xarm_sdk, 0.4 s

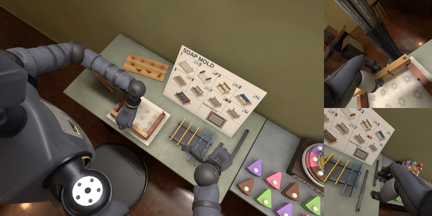R 440 -371 199, 0 0 -100, 100 0 0, 36, tips 15 21 125, 21 73 125, 4 72 125, -12 73 122, -27 75 109. L 289 19 81, 1 -1 -100, 97 22 1, 13, tips 14 -32 124, 24 -59 125, 6 -59 126, -10 -42 56, -22 -42 51. Base. Camera 200 -334 1054, 25 28 -93, 75 -66 1
right.set_servo_cartesian([439.9, -370.8, 199.4, -180.0, 0.0, 90.0])
right.set_gripper_position(320)
right.move_thumb(15.0, 21.3, 124.9)
right.move_index(21.0, 72.5, 125.1)
right.move_middle(4.1, 72.4, 125.1)
right.move_ring(-12.4, 73.2, 121.7)
right.move_little(-27.3, 75.3, 109.4)
left.set_servo_cartesian([289.5, 18.7, 80.5, 179.4, 0.7, 103.0])
left.set_gripper_position(111)
left.move_thumb(14.4, -31.9, 124.1)
left.move_index(24.0, -59.3, 125.2)
left.move_middle(5.5, -59.5, 125.6)
left.move_ring(-9.8, -42.0, 56.0)
left.move_little(-22.2, -42.2, 50.6)
base.move(0.0, 0.0, 0.0)

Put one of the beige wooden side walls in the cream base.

right.set_servo_cartesian([439.8, -370.6, 199.4, -180.0, 0.0, 90.0])
right.set_gripper_position(319)
right.move_thumb(15.1, 21.2, 124.9)
right.move_index(20.9, 72.6, 125.0)
right.move_middle(4.1, 72.6, 125.2)
right.move_ring(-12.4, 73.1, 121.7)
right.move_little(-27.1, 75.0, 109.2)
left.set_servo_cartesian([288.9, 19.6, 78.4, 179.3, 0.8, 103.0])
left.set_gripper_position(0)
left.move_thumb(15.9, -51.9, 117.2)
left.move_index(21.5, -48.6, 121.6)
left.move_middle(5.2, -48.6, 120.7)
left.move_ring(-9.9, -42.2, 55.9)
left.move_little(-21.9, -42.2, 50.5)
